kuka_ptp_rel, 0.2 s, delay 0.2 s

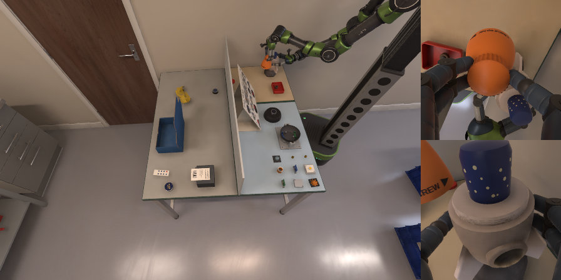R joints -17 6 51 113 -41 -28, 603 -3 933, 94 23 -26, 24 -97 0, 79, tips 0 -47 145, 12 49 146, -12 50 146. L joints -8 21 76 27 -68 134, 639 100 1024, 1 1 -100, 65 -76 0, 35, tips 0 26 144, 12 -27 146, -12 -27 146. Torso joints 836. Base. Camera 351 1461 2003, 29 -44 -85, -88 -47 -5

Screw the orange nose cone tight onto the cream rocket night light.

R: GRIP(64.2)
L: PTP_REL {A1 -3.18, A2 0.71, A3 3.43, A4 -1.98, A5 -2.49, A6 4.01}
L: GRIP(20.9)
